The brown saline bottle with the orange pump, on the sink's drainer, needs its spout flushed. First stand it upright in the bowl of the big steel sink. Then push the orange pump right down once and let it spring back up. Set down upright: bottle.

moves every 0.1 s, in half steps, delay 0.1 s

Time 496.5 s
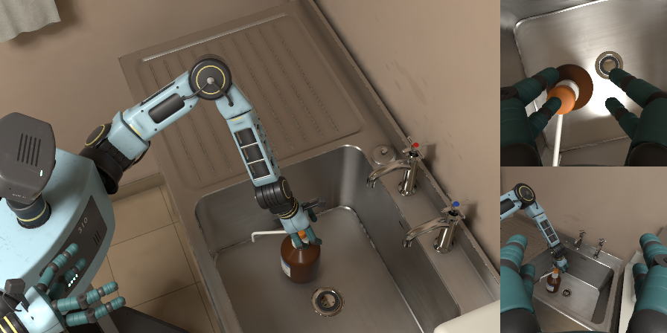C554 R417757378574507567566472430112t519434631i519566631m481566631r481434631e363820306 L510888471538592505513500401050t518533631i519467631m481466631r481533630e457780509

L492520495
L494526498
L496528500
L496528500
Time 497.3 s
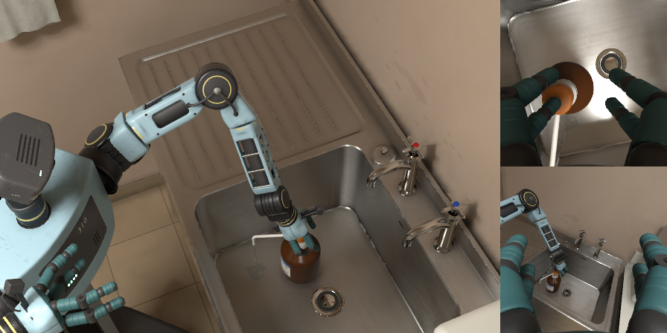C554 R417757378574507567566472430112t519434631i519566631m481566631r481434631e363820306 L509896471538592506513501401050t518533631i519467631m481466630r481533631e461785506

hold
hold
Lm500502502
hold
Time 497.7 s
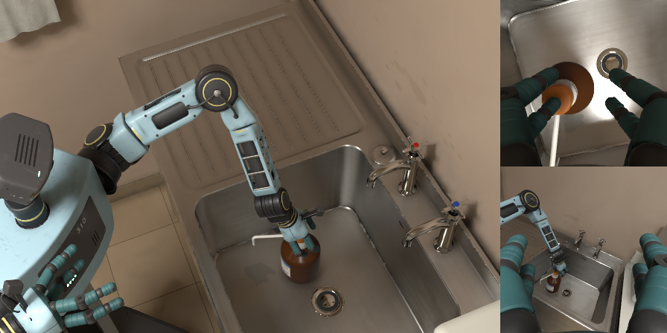C554 R416757378574507567566472430112t519434631i519566631m481566631r481434631e363820306 L509896470537592507513502401050t518533631i519467631m481466630r481533631e461785505

hold
L498506504m500503502
L498494504
L500476504
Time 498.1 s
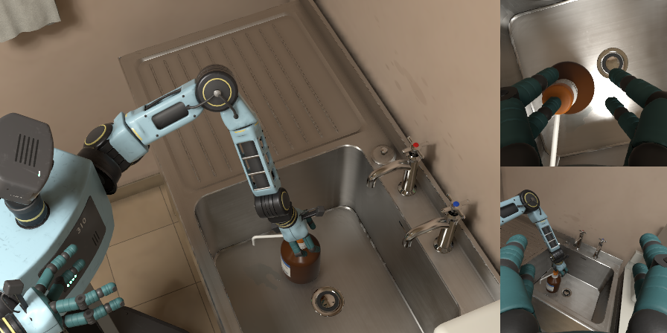C554 R417757378574507567566472430112t519434631i519566631m481566631r481434631e363820306 L509895471537593507513502401050t518533631i519467631m481466631r481533631e461784505

L498454502
L492430501
L484408499498500496500
L478390496498500496500m500500499e449438534
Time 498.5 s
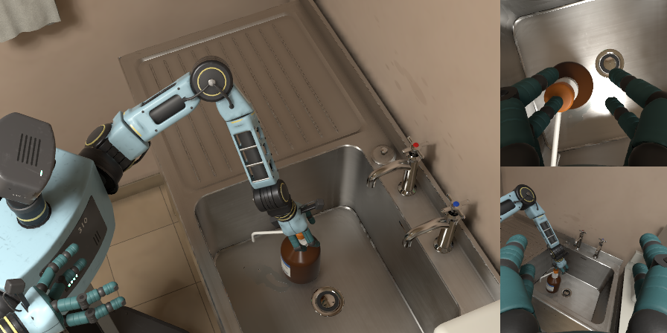C554 R417757378574507567566472430112t519434631i519566631m481566631r481434631e363820306 L508885471538592505513500401050t518533631i519467631m481468632r481533631e456778510

L472382496500500494500m500499499e441436534
L468382496e439440531
L468390496500500496500e440450529
L476412498
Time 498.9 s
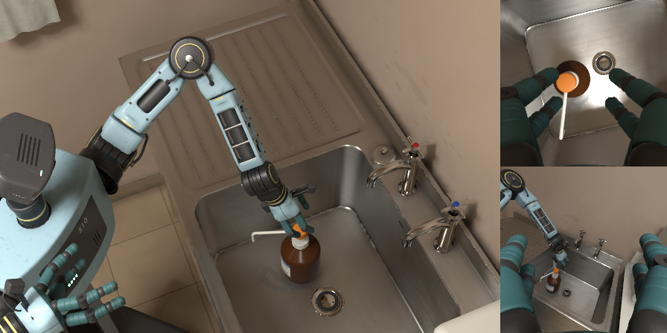C554 R417757378574507567566472430112t519434631i519566631m481566631r481434631e363820306 L504866470541591505513500401050t518533631i519467631m481468631r481533631e446768516

L484438499m500499500
L490464499
L494484500502500500500
hold
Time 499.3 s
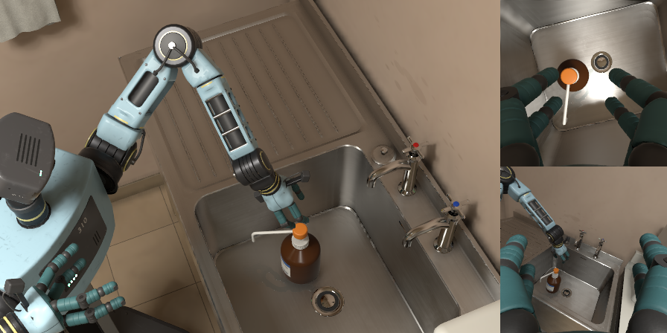C554 R417757378574507567566472430112t519434631i519566631m481566631r481434631e363820306 L502858470541591505513500401050t518533631i519467631m481467631r481533631e441765518

hold
hold
hold
hold
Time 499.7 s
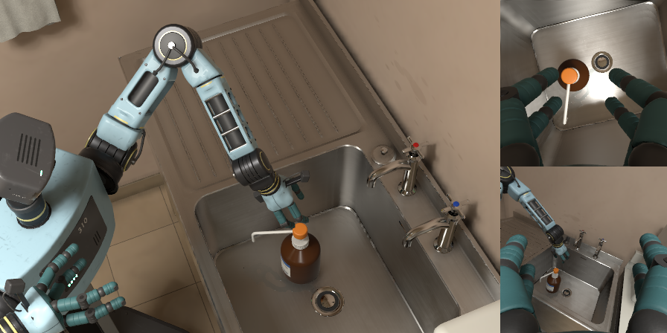C554 R417757378574507567566472430112t519434631i519566631m481566631r481434631e363819306 L502858470542591506513500401050t518533631i519467631m481467631r481533631e441765518

hold
hold
hold
hold
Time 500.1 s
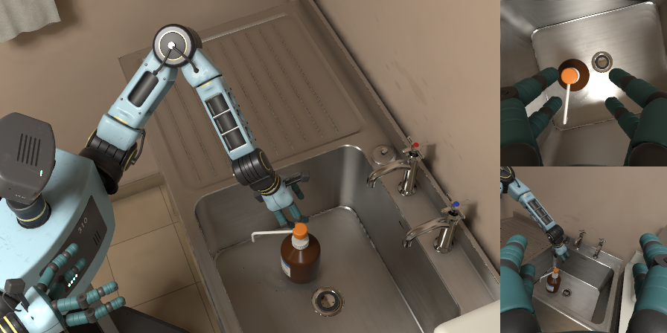C554 R417757378574507567566472430112t519434631i519566631m481566631r481434631e363819306 L502858470542591506513500401050t518533631i519467631m481467631r481533631e441765518

hold
hold
hold
hold
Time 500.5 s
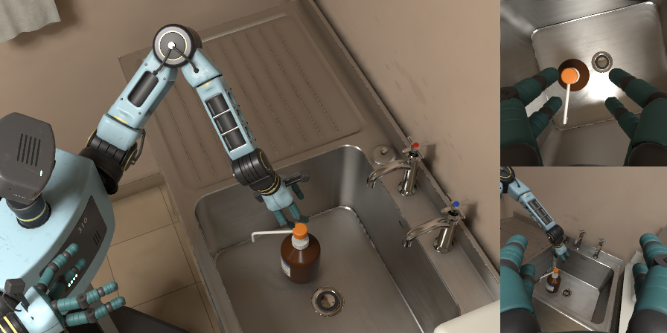C554 R417757378574507567566472430112t519434631i519566631m481566631r481434631e363819306 L502858470542591506513500401050t518533631i519467631m481467631r481533631e441765518

hold
hold
hold
hold
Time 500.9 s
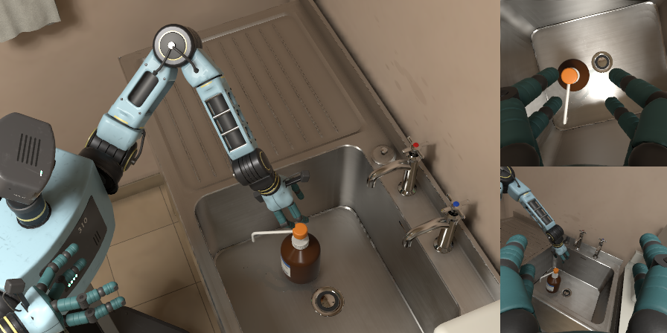C554 R417757378574507567566472430112t519434631i519566631m481566631r481434631e363820306 L502858470542591506513500401050t518533631i519467631m481467631r481533631e441765518

done
